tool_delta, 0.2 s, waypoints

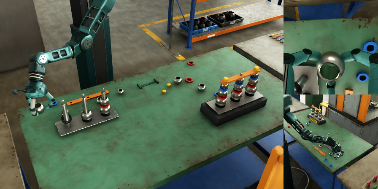R -490 922 1053, -6 98 -16, 6 17 98, 47, tips 0 -32 144, 28 16 139, -27 16 138. Base. Camera 1806, 0 62 79, 100 0 0

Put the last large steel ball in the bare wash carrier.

R475480454500496488485t500506498i487493494m513493494 B500500500
